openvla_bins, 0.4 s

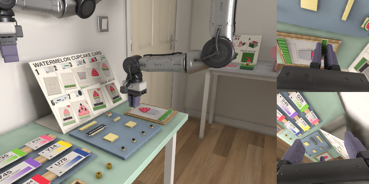R -415 -117 672, 0 94 33, -57 -27 77, 94. L -18 50 916, 0 95 33, -84 -18 52, 11. Base. Camera 417, 0 -94 -33

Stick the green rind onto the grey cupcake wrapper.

128 128 128 128 128 128 255 176 130 161 128 125 128 1 128 128 128
